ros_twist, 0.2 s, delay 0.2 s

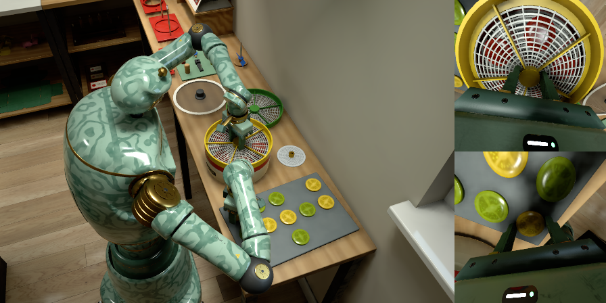R 336 -182 25, 0 1 -100, -71 -70 -1, 61. L 411 32 121, 0 0 -100, -31 95 0, 40. Base. Camera 78 -827 1107, 22 63 -75, 94 -33 0

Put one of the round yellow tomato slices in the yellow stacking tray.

right_twist: {linear: {x: -0.003, y: 0.002, z: 0.003}, angular: {x: 0.00, y: 0.00, z: 0.00}}
right_gripper: {position: 0.054}
left_twist: {linear: {x: 0.003, y: -0.002, z: -0.002}, angular: {x: -0.02, y: 0.03, z: 0.00}}
left_gripper: {position: 0.054}
cmd_vel: {linear: {x: 0.000, y: 0.000}, angular: {z: 0.00}}
